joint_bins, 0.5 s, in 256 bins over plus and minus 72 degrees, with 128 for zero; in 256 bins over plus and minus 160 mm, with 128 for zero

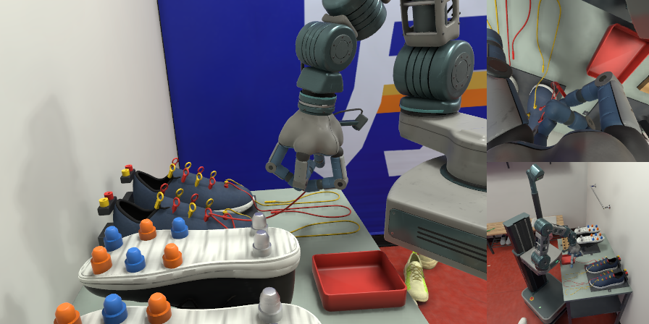R joints 26 -111 8 129 9 38 -37, 285 234 135, 13 6 -99, -43 90 0, 84, tips 0 -126 136, 7 0 130, 0 -23 99, -8 0 132. Torso joints 572. Base. Camera -122 708 433, 72 -60 -34, -66 -75 -7

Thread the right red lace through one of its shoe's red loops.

124 143 163 127 120 111 129 133 128 128 128 128 128 128 128 128 128 128 128 128 128 128 128 128
